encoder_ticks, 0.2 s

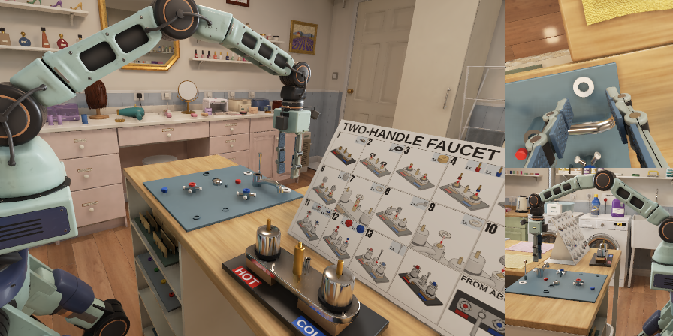R joints 6 53 1 60 -1 67 -10, 669 -59 86, 0 -1 -100, 9 -100 1, 45. Torso joints 324. Base. Camera 90 -685 362, 55 77 -31, 82 -57 3
2112,2647,2060,2734,2032,2813,1939,45,324,0,0,2048

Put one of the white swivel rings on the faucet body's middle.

2108,2670,2060,2741,2034,2779,1944,45,324,0,0,2048
